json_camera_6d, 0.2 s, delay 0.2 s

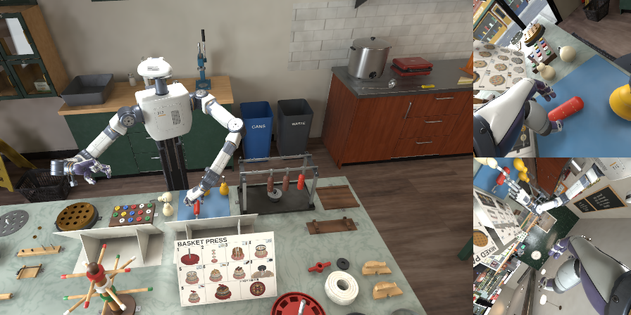R -609 93 1289, 71 43 -55, 70 -46 55, 50, tips 15 14 124, 24 79 125, 6 79 125, -10 40 66, -21 39 60. L -231 258 1622, 3 78 62, 99 -9 6, 50, tips 15 -14 124, 24 -79 126, 6 -79 125, -10 -40 66, -21 -39 59. Base. Camera 1274, -3 -78 -62
{"right": {"position": [-0.609, 0.093, 1.289], "rotation": [0.022, 0.776, 0.630, 0.699, -0.462, 0.546], "gripper": 0.050, "thumb": [0.015, 0.014, 0.124], "index": [0.024, 0.079, 0.125], "middle": [0.006, 0.079, 0.125], "ring": [-0.010, 0.040, 0.066], "little": [-0.021, 0.039, 0.060]}, "left": {"position": [-0.231, 0.258, 1.622], "rotation": [-0.103, -0.614, 0.783, 0.994, -0.087, 0.062], "gripper": 0.050, "thumb": [0.015, -0.014, 0.124], "index": [0.024, -0.079, 0.126], "middle": [0.006, -0.079, 0.125], "ring": [-0.010, -0.040, 0.066], "little": [-0.021, -0.039, 0.059]}, "base": [0.000, 0.000, 0.000]}

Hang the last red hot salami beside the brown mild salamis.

{"right": {"position": [-0.609, 0.093, 1.289], "rotation": [0.022, 0.776, 0.630, 0.699, -0.462, 0.546], "gripper": 0.050, "thumb": [0.014, 0.014, 0.124], "index": [0.024, 0.079, 0.125], "middle": [0.006, 0.079, 0.125], "ring": [-0.010, 0.040, 0.066], "little": [-0.021, 0.039, 0.060]}, "left": {"position": [-0.230, 0.287, 1.644], "rotation": [-0.094, -0.616, 0.782, 0.995, -0.082, 0.055], "gripper": 0.050, "thumb": [0.015, -0.014, 0.124], "index": [0.024, -0.080, 0.126], "middle": [0.006, -0.079, 0.125], "ring": [-0.010, -0.041, 0.066], "little": [-0.021, -0.039, 0.059]}, "base": [0.000, 0.000, 0.000]}
